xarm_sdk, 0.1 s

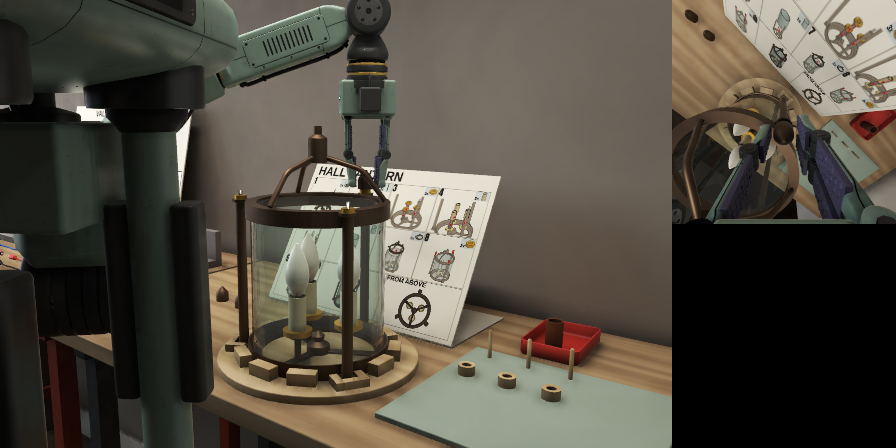R 594 -275 273, 0 0 -100, 21 -98 0, 31. Base. Camera -378 -348 367, 98 12 -18, 12 -99 0
arm.set_servo_cartesian([593.8, -275.1, 273.1, 179.9, 0.0, 11.9])
arm.set_gripper_position(219)
base.move(0.0, 0.0, 0.0)

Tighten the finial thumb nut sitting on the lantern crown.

arm.set_servo_cartesian([593.9, -275.1, 272.8, 179.9, 0.0, 41.5])
base.move(-0.2, 0.1, 0.0)
